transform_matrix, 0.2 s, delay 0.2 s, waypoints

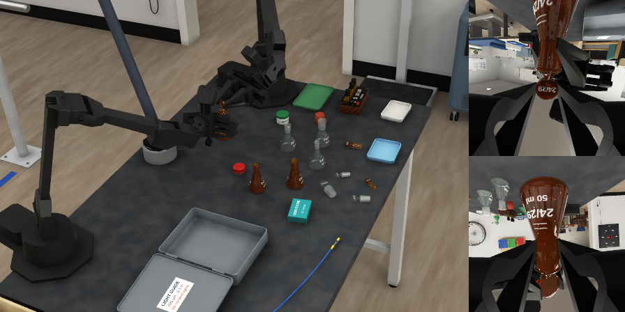R 218 57 184, -26 92 -29, -96 -27 2, 24. L 220 57 229, -23 -97 -13, 97 -22 -3, 25. Camera 1283 -1150 1204, -53 62 -58, 79 61 -7
right matrix: 0.062 -0.963 -0.261 0.218 -0.285 -0.268 0.920 0.057 -0.957 0.017 -0.291 0.184; gripper: 0.024
left matrix: -0.001 0.974 -0.226 0.220 0.134 -0.223 -0.965 0.057 -0.991 -0.031 -0.131 0.229; gripper: 0.025

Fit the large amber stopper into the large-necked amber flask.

right matrix: 0.061 -0.963 -0.264 0.218 -0.301 -0.270 0.915 0.055 -0.952 0.023 -0.306 0.181; gripper: 0.015
left matrix: -0.002 0.975 -0.224 0.220 0.122 -0.222 -0.967 0.056 -0.992 -0.029 -0.119 0.226; gripper: 0.016
